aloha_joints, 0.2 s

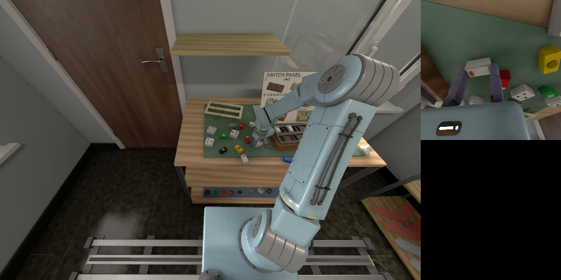R joints 27 34 26 119 -37 39 -16, 495 -53 40, 0 0 -100, -41 91 0, 41. Torso joints 413. Base. Camera 17 186 636, 64 1 -77, 2 -100 0
[0.472, 0.586, 0.458, 2.074, -0.638, 0.676, -0.283, 0.57, 0.413, 0.000, 0.000, 0.000]

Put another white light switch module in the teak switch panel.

[0.522, 0.550, 0.503, 2.057, -0.630, 0.743, -0.393, 0.43, 0.413, 0.000, 0.000, 0.000]
